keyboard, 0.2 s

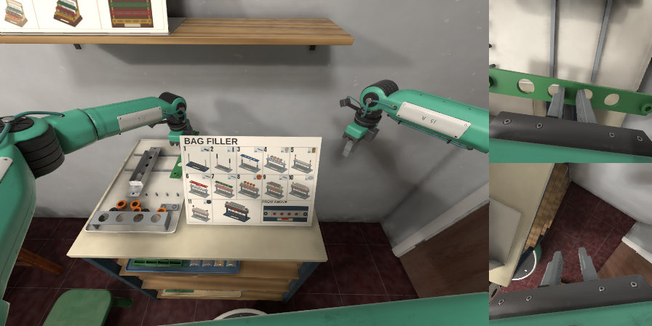R 370 470 511, 0 100 1, 80 0 60, 27. L -240 545 592, 0 100 0, 9 0 100, 19. Base. Camera 628, 0 72 69, 100 0 0

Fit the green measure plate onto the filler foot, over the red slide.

L> d16 r46 e7 x19
